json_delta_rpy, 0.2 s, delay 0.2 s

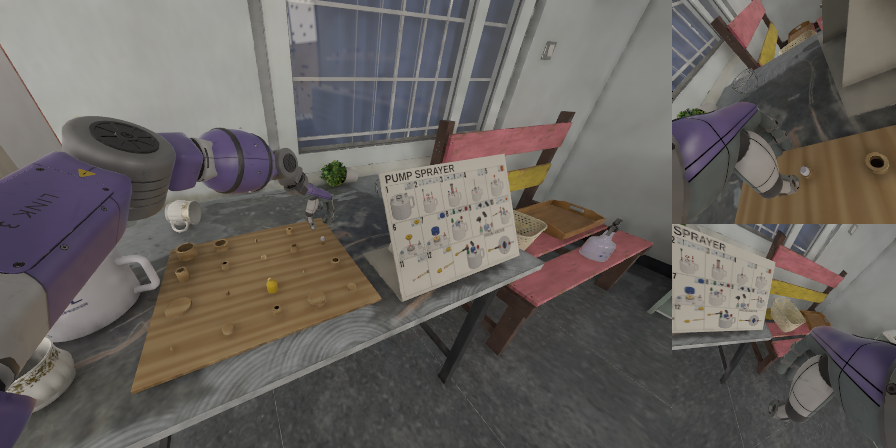R 522 -301 302, 0 0 -100, 100 0 0, 36, tips 14 21 124, 23 72 125, 7 72 125, -10 40 66. L 708 327 84, 0 0 -100, -93 36 0, 34, tips 15 -22 124, 24 -71 125, 6 -71 125, -10 -40 66. Base. Head 25 32. Camera 203 38 441, 77 36 -53, 43 -90 0

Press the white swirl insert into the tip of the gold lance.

{"left": {"position": {"x": 0.6, "y": -1.3, "z": -3.2}, "grip": 0.35}}
